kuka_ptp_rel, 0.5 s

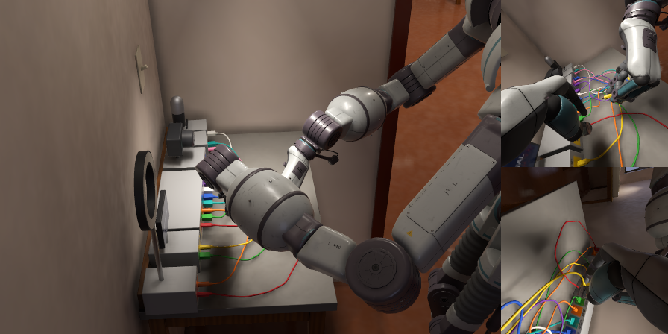R joints 34 33 -57 113 23 -44 -48, 597 36 96, 77 0 -63, -7 99 -9, 0, tips 21 46 153, 24 73 154, 9 55 79. L joints 49 40 -49 93 78 -60 -36, 668 112 130, 2 -8 -100, -35 93 -8, 7, tips 21 -39 153, 24 -78 155, 9 -55 93. Torso joints 564. Base. Camera 327 1274 1084, 19 -80 -57, -98 -21 -4

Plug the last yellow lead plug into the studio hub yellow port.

R: PTP_REL {A1 8.44, A2 -2.48, A3 -8.04, A4 -9.40, A5 11.57, A6 10.34, A7 -11.58}
R: GRIP(0.6)
L: PTP_REL {A1 -0.01, A2 0.03, A3 0.00, A4 0.09, A5 -0.04, A6 0.01, A7 0.07}
